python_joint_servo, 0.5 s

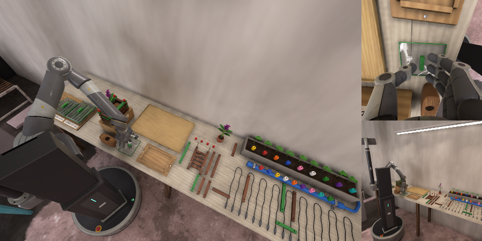R joints 41 66 -62 133 -74 -64 -85, 6 -370 56, 0 1 -100, -42 91 1, 25, tips 0 -25 176, 30 23 178, 0 23 178, -30 23 178. Torso joints 837. Base. Camera -623 -224 1139, 40 -43 -81, -67 -74 6
arm.servo_j([0.720, 1.154, -1.088, 2.314, -1.290, -1.108, -1.484])
arm.gripper.move(0.025)
arm.move_thumb(0.000, -0.025, 0.176)
arm.move_index(0.030, 0.023, 0.178)
arm.move_middle(0.000, 0.023, 0.178)
arm.move_ring(-0.030, 0.023, 0.178)
torso.move(0.837)
base.move(0.000, 0.000, 0.000)

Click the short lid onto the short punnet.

arm.servo_j([0.753, 1.188, -1.033, 2.303, -1.226, -1.087, -1.524])
arm.move_index(0.030, 0.023, 0.179)
arm.move_ring(-0.030, 0.023, 0.179)
